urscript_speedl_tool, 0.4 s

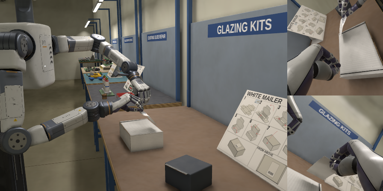R -27 290 1220, 80 53 28, 50 -85 18, 0, tips 16 42 124, 23 52 125, 3 52 125, -12 46 120, -27 49 109. L -27 314 1422, 3 100 -4, -59 5 80, 0, tips 14 -44 123, 22 -53 126, 4 -52 125, -12 -51 122, -27 -53 110. Base. Camera 480, -1 18 98, 100 3 0

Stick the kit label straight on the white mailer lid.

speedl(in_tool([0.135, 0.005, 0.018, 0.00, -0.09, 0.06]), a=5) # right
rq_move(255) # right
set_thumb([0.000, 0.000, 0.000]) # right
set_index([0.000, 0.000, 0.000]) # right
set_middle([0.000, 0.000, 0.000]) # right
set_ring([0.000, 0.000, 0.000]) # right
set_little([0.000, 0.000, 0.000]) # right
speedl(in_tool([0.000, 0.000, 0.000, 0.00, 0.00, 0.00]), a=5) # left
rq_move(255) # left
set_thumb([0.000, 0.000, 0.000]) # left
set_index([0.000, 0.000, 0.000]) # left
set_middle([0.000, 0.000, 0.000]) # left
set_ring([0.000, 0.000, 0.000]) # left
set_little([0.000, 0.000, 0.000]) # left
set_base([0.000, 0.000, 0.000])
